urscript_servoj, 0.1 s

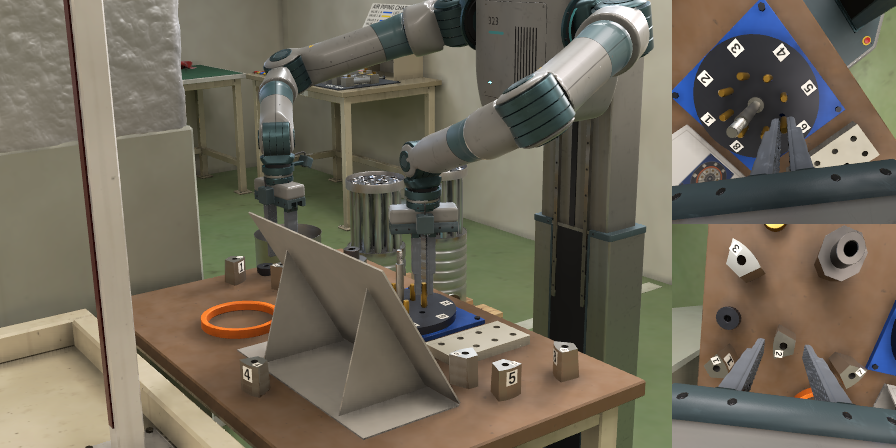R joints 68 46 -94 103 -110 75 -125, 559 -263 79, 0 0 -100, -9 100 0, 60. L joints 79 27 -115 118 -114 69 -23, 444 94 78, 0 0 -100, -85 52 0, 11. Torso joints 885. Base. Camera 1532 1496 725, -51 -81 -28, -84 54 -3
servoj([1.1885, 0.8059, -1.6334, 1.7973, -1.9157, 1.3049, -2.1841]) # right
rq_move(135) # right
servoj([1.3774, 0.4669, -2.0096, 2.0666, -1.9977, 1.2117, -0.4012]) # left
rq_move(233) # left
set_torso([0.885])
set_base([0.000, 0.000, 0.0000])

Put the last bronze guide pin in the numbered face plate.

servoj([1.3709, 0.4602, -2.0082, 2.0581, -2.0066, 1.2076, -0.3997]) # left
rq_move(241) # left
set_base([0.000, 0.000, 0.0001])
